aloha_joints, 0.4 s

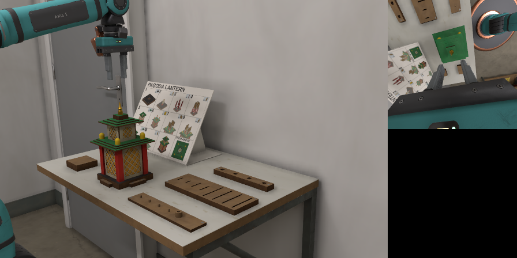R joints -16 -16 94 0 102 -87, 452 111 355, 0 0 -100, -98 -22 0, 40. Camera 22 -1142 502, 48 84 -25, 87 -50 -2
[-0.276, -0.282, 1.648, 0.000, 1.776, -1.513, 0.36]

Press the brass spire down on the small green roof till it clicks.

[-0.277, -0.270, 1.593, 0.000, 1.819, -1.513, 1.00]
